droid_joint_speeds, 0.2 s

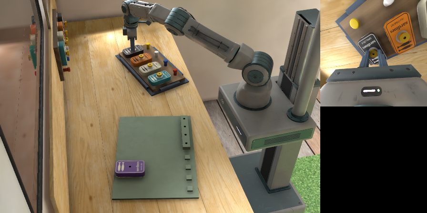R joints 34 64 -43 54 41 74 -60, 503 -531 68, 1 0 -100, 15 99 0, 24. Torso joints 489. Base. Camera 767 1180 1174, -17 -73 -66, -97 24 -1

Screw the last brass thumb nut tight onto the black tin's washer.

[-0.08, 0.12, -0.30, -0.06, 0.27, 0.12, 2.16, 0.82, 0.000, 0.000, 0.000, 0.00]
